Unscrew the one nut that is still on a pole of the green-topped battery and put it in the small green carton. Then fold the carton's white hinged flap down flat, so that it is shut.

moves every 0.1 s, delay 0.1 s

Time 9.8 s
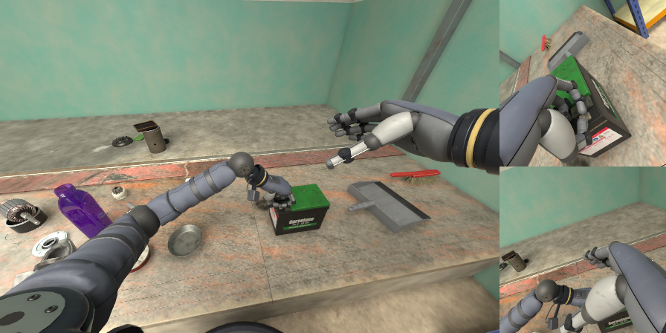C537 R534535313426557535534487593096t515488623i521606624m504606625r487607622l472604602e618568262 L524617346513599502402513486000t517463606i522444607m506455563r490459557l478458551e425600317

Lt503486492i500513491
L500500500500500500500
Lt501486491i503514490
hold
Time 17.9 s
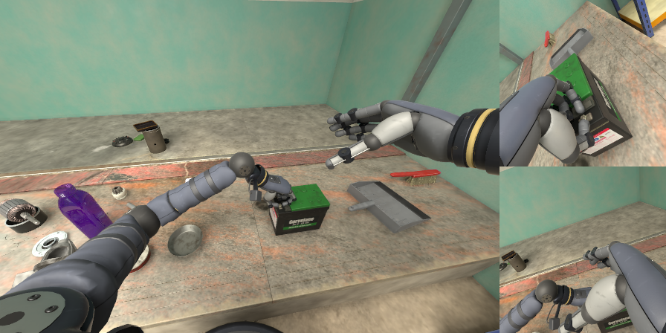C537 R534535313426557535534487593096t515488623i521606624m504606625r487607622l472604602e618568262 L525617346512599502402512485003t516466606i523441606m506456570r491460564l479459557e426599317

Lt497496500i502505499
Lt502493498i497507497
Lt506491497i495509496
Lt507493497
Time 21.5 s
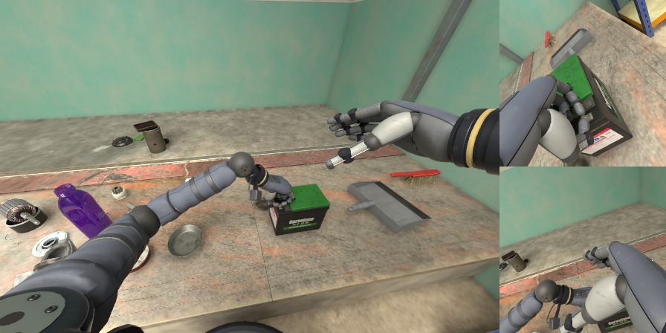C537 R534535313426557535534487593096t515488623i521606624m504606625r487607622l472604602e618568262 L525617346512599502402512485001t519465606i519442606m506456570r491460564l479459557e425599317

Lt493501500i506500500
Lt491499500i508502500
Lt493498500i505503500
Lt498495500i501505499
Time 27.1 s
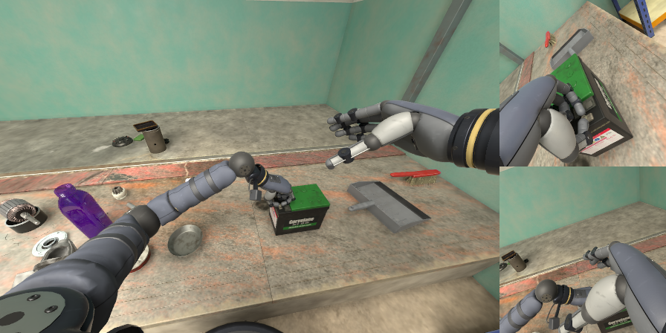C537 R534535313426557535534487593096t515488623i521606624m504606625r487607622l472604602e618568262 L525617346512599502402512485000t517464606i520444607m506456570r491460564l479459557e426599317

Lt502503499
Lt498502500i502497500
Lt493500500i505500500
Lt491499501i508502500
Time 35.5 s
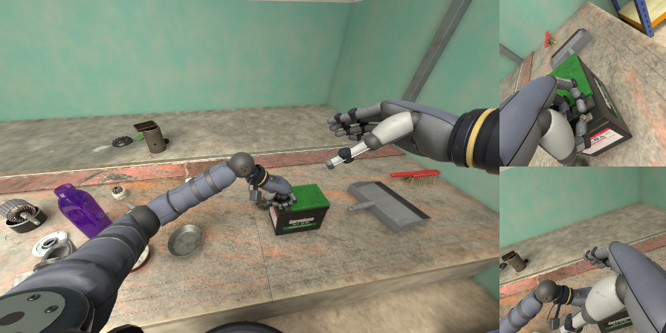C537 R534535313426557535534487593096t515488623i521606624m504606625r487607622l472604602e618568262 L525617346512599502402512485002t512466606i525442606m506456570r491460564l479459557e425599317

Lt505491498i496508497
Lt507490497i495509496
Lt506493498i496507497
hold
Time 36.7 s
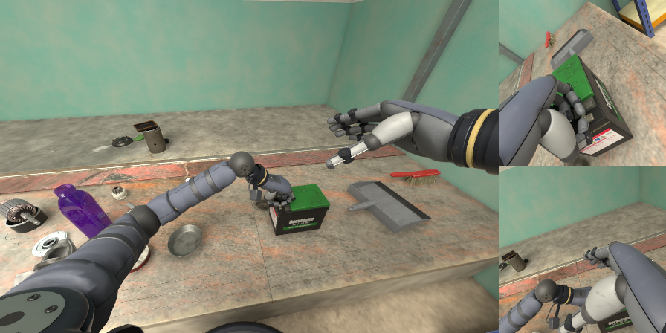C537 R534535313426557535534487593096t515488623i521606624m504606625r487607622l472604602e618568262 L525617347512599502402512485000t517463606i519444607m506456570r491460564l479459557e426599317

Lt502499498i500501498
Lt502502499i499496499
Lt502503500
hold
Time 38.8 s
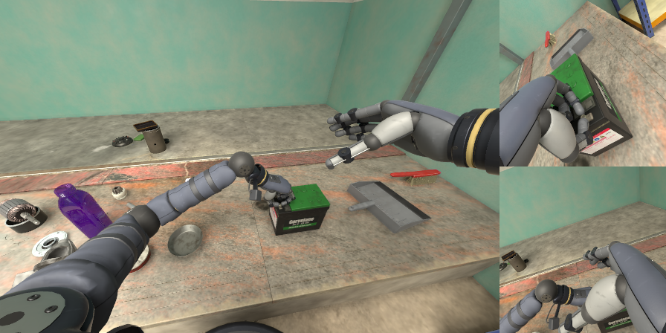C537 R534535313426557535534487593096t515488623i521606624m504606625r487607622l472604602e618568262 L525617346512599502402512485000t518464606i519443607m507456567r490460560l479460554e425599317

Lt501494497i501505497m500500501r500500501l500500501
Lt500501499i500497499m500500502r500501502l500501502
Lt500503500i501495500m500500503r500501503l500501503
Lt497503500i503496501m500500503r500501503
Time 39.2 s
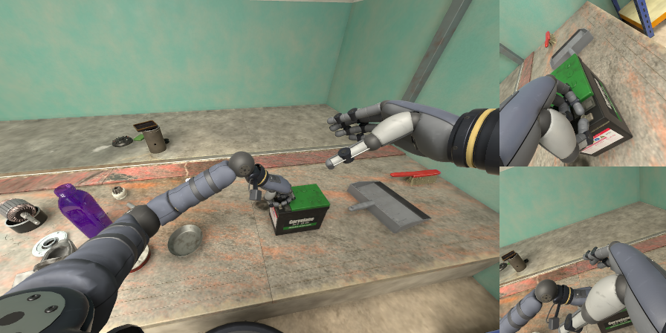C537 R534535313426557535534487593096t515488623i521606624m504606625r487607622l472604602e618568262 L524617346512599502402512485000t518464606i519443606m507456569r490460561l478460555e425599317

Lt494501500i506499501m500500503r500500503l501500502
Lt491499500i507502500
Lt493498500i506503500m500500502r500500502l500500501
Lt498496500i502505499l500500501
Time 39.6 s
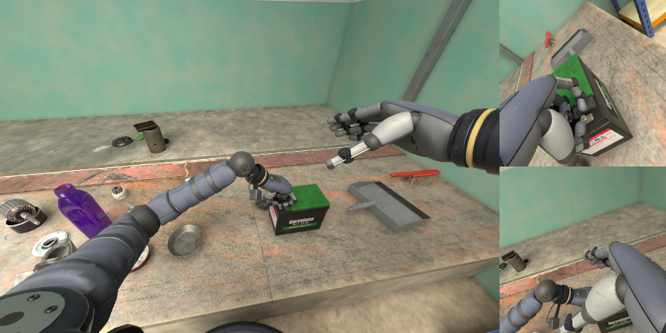C537 R534535313426557535534487593096t515488623i521606624m504606625r487607622l472604602e618568262 L525617346512599502402512485002t509465606i527441607m507456572r490460564l479460558e426599317

Lt503493499i497507498l500500501
Lt506490497i494509496m500499501r500500501
Lt507493498
Ll500500501
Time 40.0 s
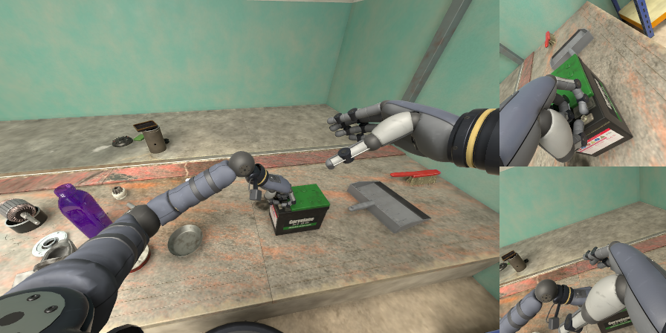C537 R534535313426557535534487593096t515488623i521606624m504606625r487607622l472604602e618568262 L525616346512599502402512485000t511462607i524445607m507456574r490460566l479460559e426599317

Lt507493496i498507496m500500501
hold
Lt505492495i498507495r500500501
Lt505492495i497507495
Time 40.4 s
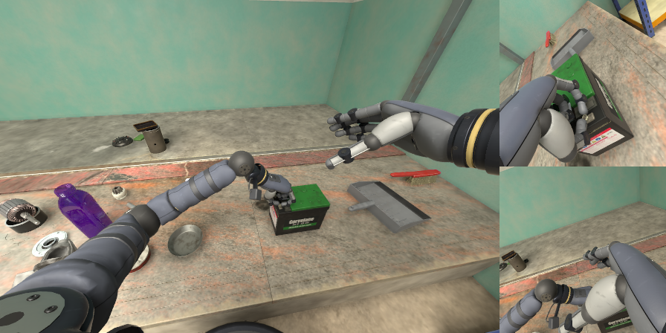C537 R534535313426557535534487593096t515488623i521606624m504606625r487607622l472604602e618568262 L524616347512599502402512485000t514463607i524445607m507456574r490460566l479460559e426599317

Lt506492495
hold
Li499507496
Lt502500499i498499499
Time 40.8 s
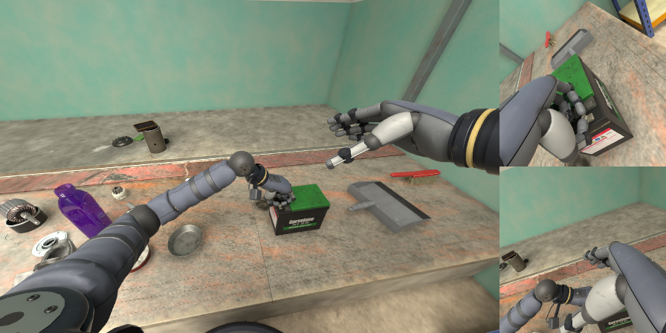C537 R534535313426557535534487593096t515488623i521606624m504606625r487607622l472604602e618568262 L524616346512599502402512485000t517464606i520444607m507456574r490460567l479460560e426599317

Lt503502499i499497499
Lt502503499i499495499
Lt499502500i501496500
Lt495501500i505498500
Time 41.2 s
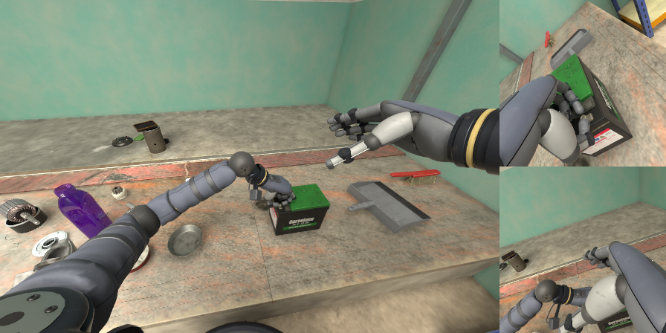C537 R534535313426557535534487593096t515488623i521606624m504606625r487607622l472604602e618568262 L525617346512599502402512485004t519466605i518440606m507456574r490460567l479460560e426599317

Lt491499500i508501500
Lt491498500i508503500
Lt495497500i504505500
Lt501494500i499507499
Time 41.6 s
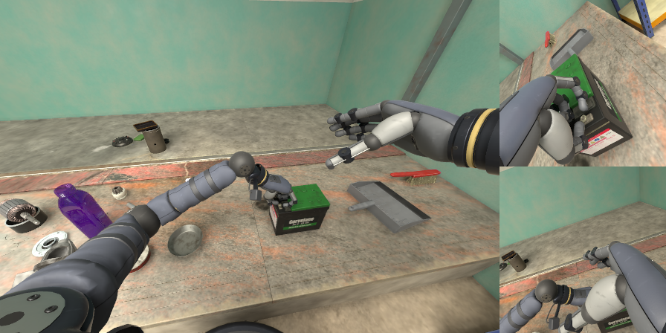C537 R534535313426557535534487593096t515488623i521606624m504606625r487607622l472604602e618568262 L525617346512599502402512485000t509464605i528442606m507456574r490460567l479460560e426599317

Lt505491498i495509497
Lt506491497i494509496
Lt507494498i496506497
hold
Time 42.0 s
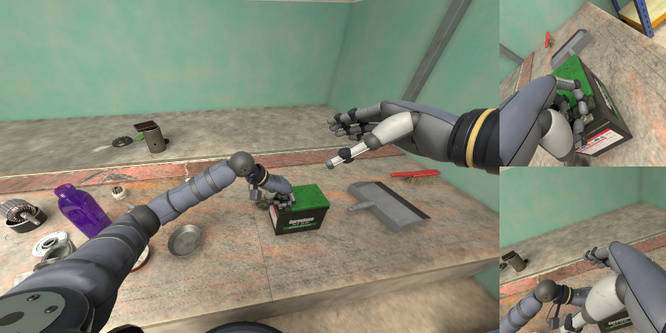C537 R534535313426557535534487593096t515488623i521606624m504606625r487607622l472604602e618568262 L525616346512599502402512485000t511462607i523445607m507456574r490460567l479460560e426599317

Lt506493496i498506496
Lt506493496
Lt506493495
Lt506492495i498507495
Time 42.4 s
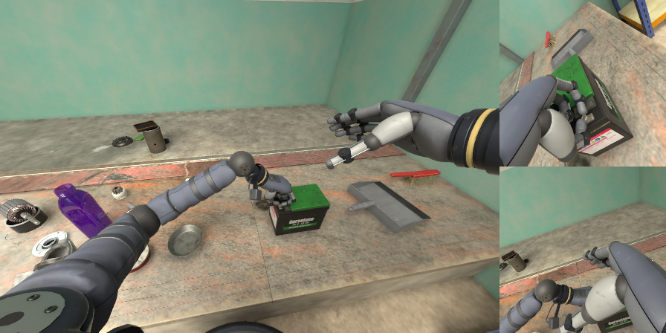C537 R534535313426557535534487593096t515488623i521606624m504606625r487607622l472604602e618568262 L524616347512599502402512485000t515463607i522444608m507456574r490460567l479460560e426599317

hold
Lt505491495
Lt505491495
Lt503502499i498498499
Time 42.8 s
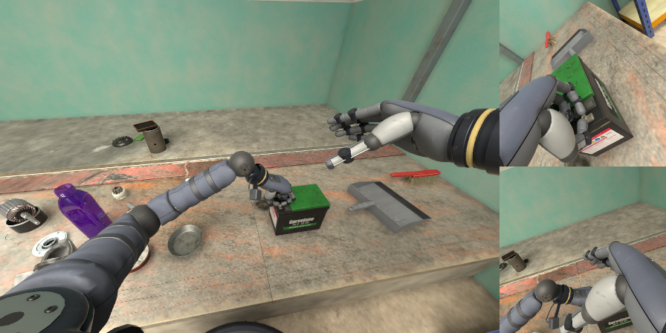C537 R534535313426557535534487593096t515488623i521606624m504606625r487607622l472604602e618568262 L524616346512599502402512485000t516463607i520444607m507456574r490460567l479460560e426599317

Lt503503499i498495499
hold
Lt497502500i503497500
Lt492500500i506500500
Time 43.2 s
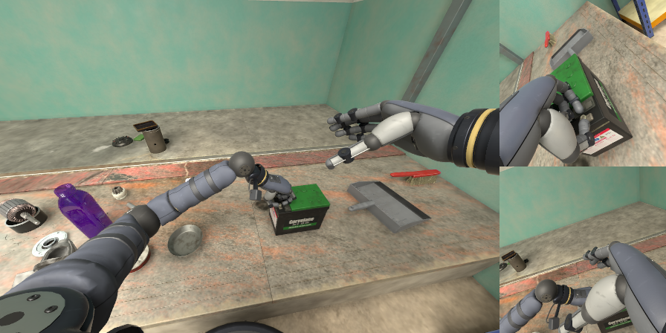C537 R534535313426557535534487593096t515488623i521606624m504606625r487607622l472604602e618568262 L525617346512599502402512485004t518466606i519439606m507456574r490460567l479460560e426599317

Lt490499500i508503500
Lt493497500i506504500
Lt498495500i501505500
Lt504492499i497508498
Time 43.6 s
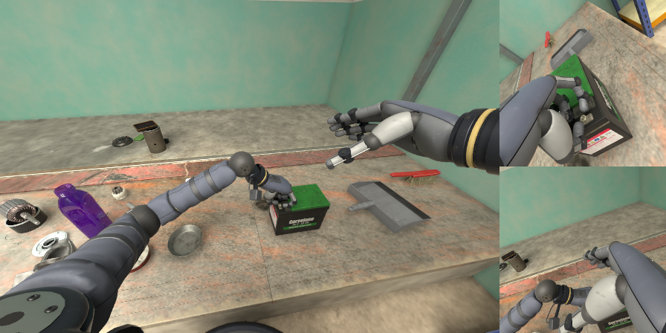C537 R534535313426557535534487593096t515488623i521606624m504606625r487607622l472604602e618568262 L525617346512599502402512485000t509463606i527443606m507456574r490460567l479460560e426599317

Lt507491497i495509496
Lt507494498i496506497
Li496506497
Lt506494497
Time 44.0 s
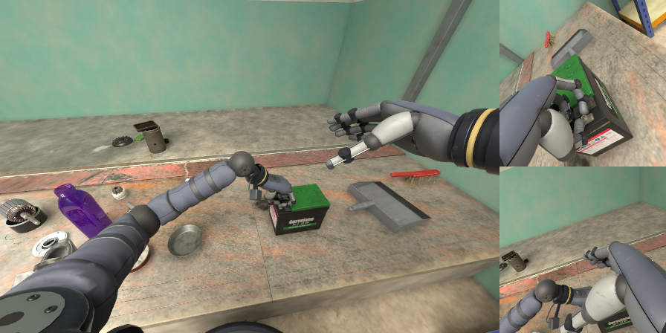C537 R534535313426557535534487593096t515488623i521606624m504606625r487607622l472604602e618568262 L525616346512599502402512485000t512462607i524445607m507456574r490460567l479460560e426599317

Lt506493496i497506496
hold
Lt506492495
Lt506492495i498507495
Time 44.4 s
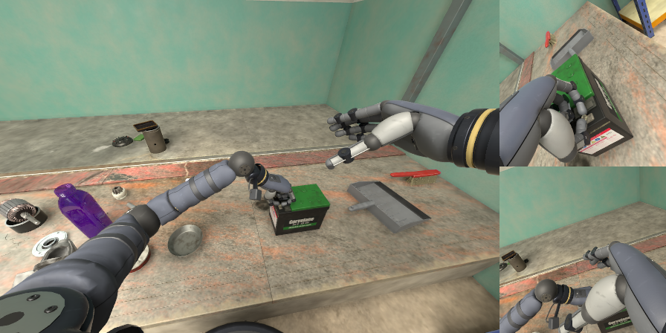C537 R534535313426557535534487593096t515488623i521606624m504606625r487607622l472604602e618568262 L524616346512599502402512485000t515463607i522444608m507456574r490460567l479460560e426599317

hold
hold
Lt502501499i500499499
Lt502502499i499496499
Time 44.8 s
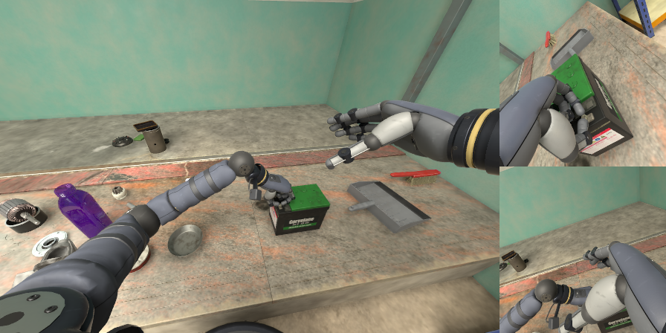C537 R534535313426557535534487593096t515488623i521606624m504606625r487607622l472604602e618568262 L524616347512599502402512485000t517464606i519444607m507456574r490460567l479460560e426599317

Lt502503500i499495500
Lt499502500i502496500
Lt494501500i505499500
Lt491499500i508502500
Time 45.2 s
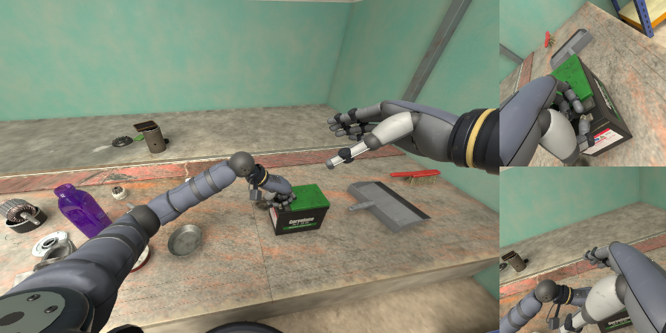C537 R534535313426557535534487593096t515488623i521606624m504606625r487607622l472604602e618568262 L525617346512599502402512485004t518466606i520439606m507456574r490460567l479460560e426599317

Lt491498500i507504500
Lt496496500i503505500
Lt502493499i498507499
Lt506491498i495509497
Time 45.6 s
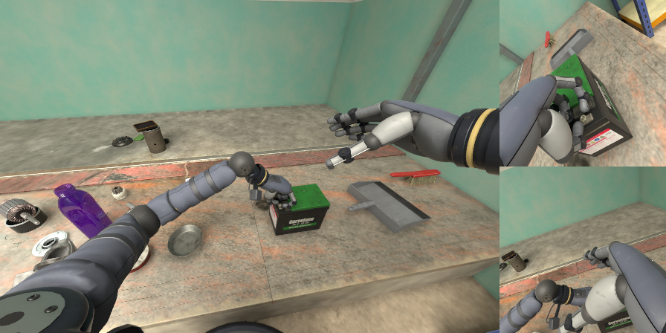C537 R534535313426557535534487593096t515488623i521606624m504606625r487607622l472604602e618568262 L525617346512599502402512485000t509462606i526445606m507456574r490460567l479460560e426599317

Lt507493498
hold
Lt506494497i497506496
Lt506494496
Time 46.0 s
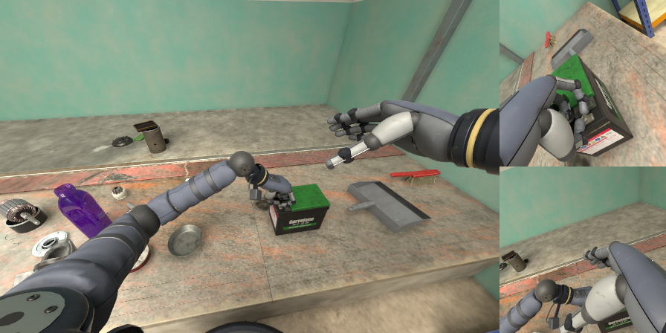C537 R534535313426557535534487593096t515488623i521606624m504606625r487607622l472604602e618568262 L525616346512599502402512485000t512461607i525446607m507456574r490460567l479460560e426599317

Lt506494496i496506495
Lt506493496
Lt506492495
Lt506492495
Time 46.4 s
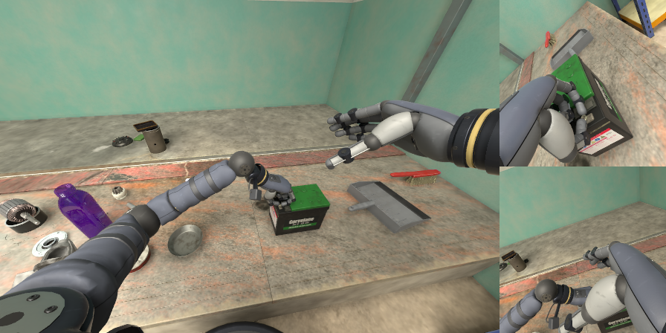C537 R534535313426557535534487593096t515488623i521606624m504606625r487607622l472604602e618568262 L524616346512599502402512485000t515463606i521444607m507456574r490460567l479460560e426599317

hold
Lt503500500i498500500
Lt503502500i498497500
Lt502503500i498495500
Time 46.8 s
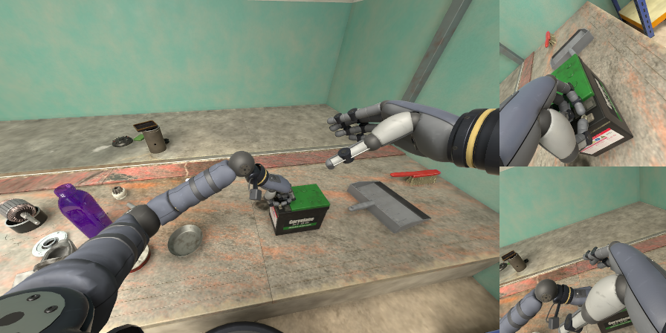C537 R534535313426557535534487593096t515488623i521606624m504606625r487607622l472604602e618568262 L524616346512599502402512485000t517464606i519444607m507456574r490460567l479460560e426599317

Li500495500
Lt496501500i504498500
Lt492500500i507501500
Lt490498500i508503500
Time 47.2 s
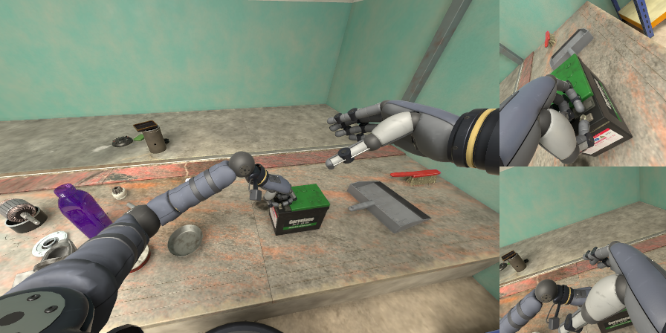C537 R534535313426557535534487593096t515488623i521606624m504606625r487607622l472604602e618568262 L525617346512599502402512485004t516466606i521439607m507456574r490460567l479460560e426599317

Lt494497499i505504499
Lt499494499i500506498
Lt505492498i496508497
Lt507491497i495509496
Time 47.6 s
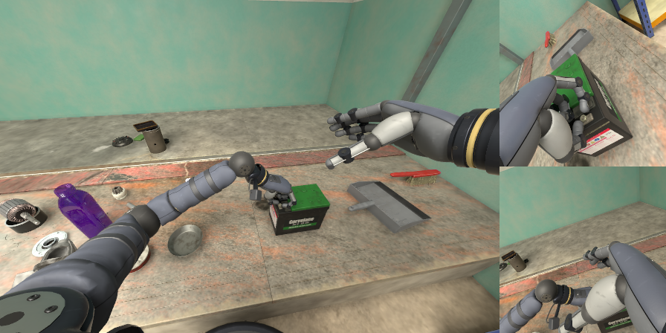C537 R534535313426557535534487593096t515488623i521606624m504606625r487607622l472604602e618568262 L525617346512599502402512485000t510462605i526445606m507456574r490460567l479460560e426599317

Lt506494498i496506498
Lt506494497i496506497
Lt506494497
Lt506493496
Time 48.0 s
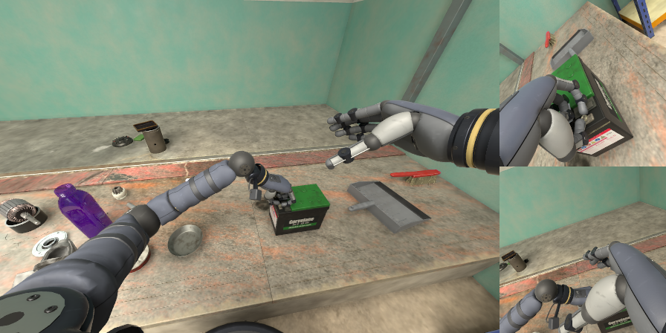C537 R534535313426557535534487593096t515488623i521606624m504606625r487607622l472604602e618568262 L525616346512599502402512485000t513462607i523445607m507456574r490460567l479460560e426599317

Lt506493496
Lt506492495i498507495
Lt506492495
Li498507495
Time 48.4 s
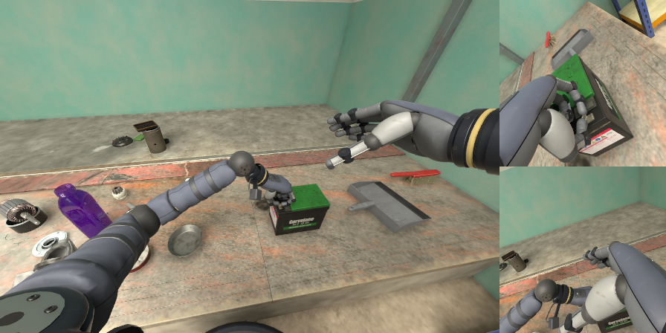C537 R534535313426557535534487593096t515488623i521606624m504606625r487607622l472604602e618568262 L525616347512599502402512485000t515463607i522444607m507456574r490460567l479460560e426599317

Li499507496
Lt502501500i498498500
Lt502502499i499495499
Lt502503499
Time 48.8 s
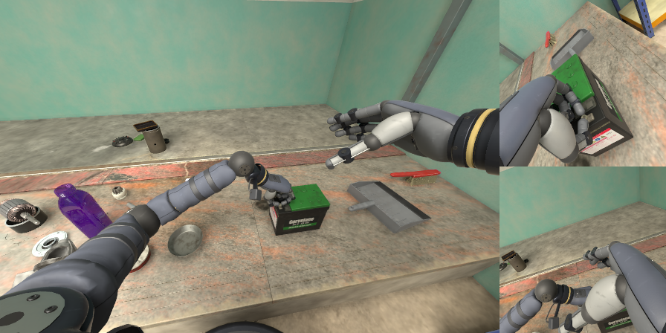C537 R534535313426557535534487593096t515488623i521606624m504606625r487607622l472604602e618568262 L524617346512599502402512485000t518464606i519442607m507456574r490460567l479460560e426599317

Lt498502500i502497500
Lt494501500i506500500
Lt490499500i508502500
Lt492498500i507503500
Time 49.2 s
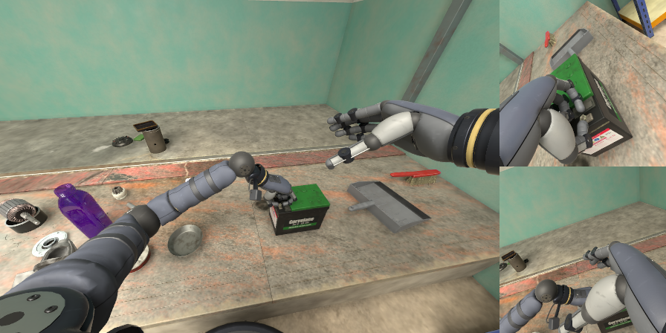C537 R534535313426557535534487593096t515488623i521606624m504606625r487607622l472604602e618568262 L525617346512599502402512485003t512466606i524440606m507456574r490460567l479460560e426599317

Lt497496500i502505500
Lt503492499i497508498
Lt507490497i495510496
Lt507493498i496507497
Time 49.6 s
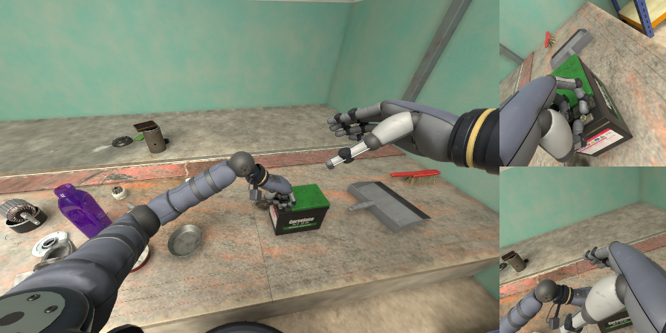C537 R534535313426557535534487593096t515488623i521606624m504606625r487607622l472604602e618568262 L525617346512599502402512485000t510461606i525446606m507456574r490460567l479460560e426599317

hold
Lt506494497
hold
Lt506494496i496506495
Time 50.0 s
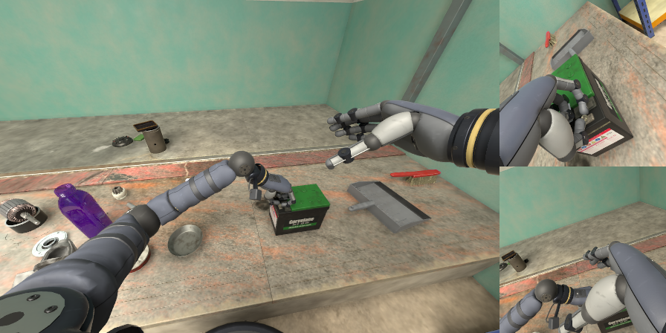C537 R534535313426557535534487593096t515488623i521606624m504606625r487607622l472604602e618568262 L525616347512599502402512485000t513462606i525445607m507456574r490460567l479460560e426599317

Lt507493496
hold
Lt506492496
Li500507496
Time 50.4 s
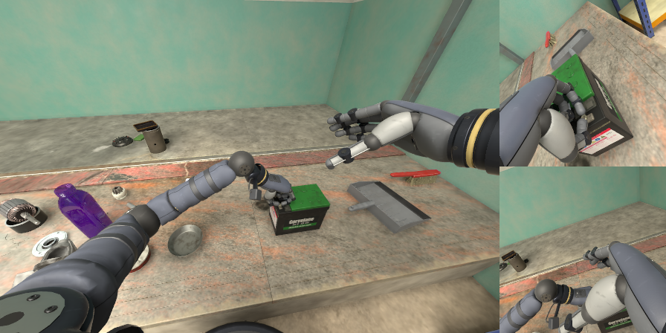C537 R534535313426557535534487593096t515488623i521606624m504606625r487607622l472604602e618568262 L524616347512599502402512485000t516463606i520444607m507456574r490460567l479460560e426599317

Lt503501500i499500500
Lt502502499i499497499
Lt502503499i499495499
Lt499502500i501495500
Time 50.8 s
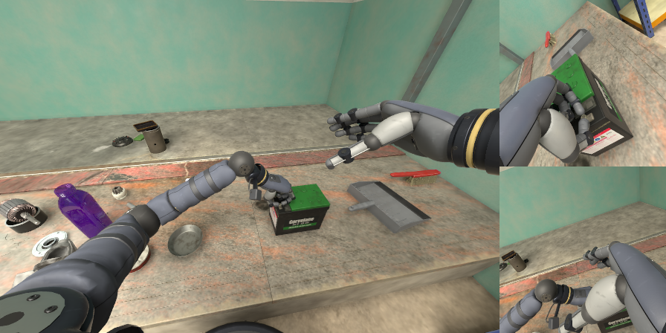C537 R534535313426557535534487593096t515488623i521606624m504606625r487607622l472604602e618568262 L525617346512599502402512485002t519465606i518441606m507456574r490460567l479460560e426599317

Lt495501500i504498500
Lt491499500i508502500
Lt491498500i508504500
Lt495497500i504505500
